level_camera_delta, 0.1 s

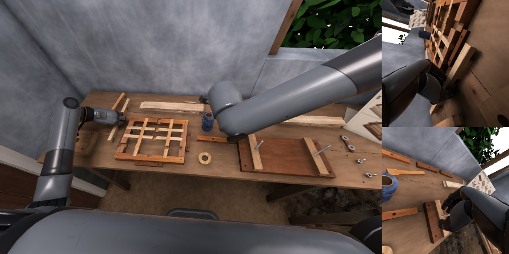R 179 420 288, 12 98 -16, 80 -1 59, 26, tips 17 26 123, 25 68 124, 6 68 125, -13 40 67. L -372 561 446, 2 83 56, -100 0 3, 13, tips 17 -30 124, 25 -60 125, 6 -60 125, -13 -40 67. Base. Head 4 54. Camera 582, 0 81 59, 100 0 0

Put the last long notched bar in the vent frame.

R500500500t500500500i500500500m500500500r500500500 L499498500500499500487t501490497i500504498m500504497r500500498 B500500500 E500500
